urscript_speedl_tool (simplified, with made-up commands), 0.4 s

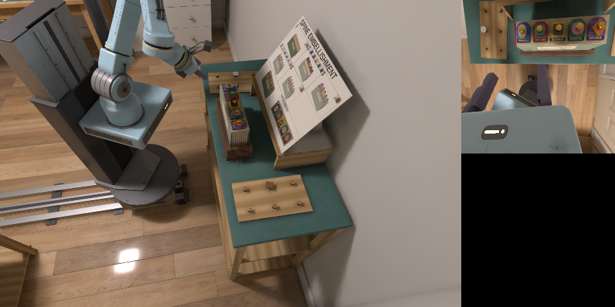R -70 587 708, 61 76 22, 35 -1 -94, 72. Base. Camera 1670, 3 83 55, 100 -4 0

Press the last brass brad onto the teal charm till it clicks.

speedl(in_tool([-0.007, -0.002, -0.013, 0.00, 0.00, 0.00]), a=5)
rq_move(0)
set_base([0.000, 0.000, 0.000])
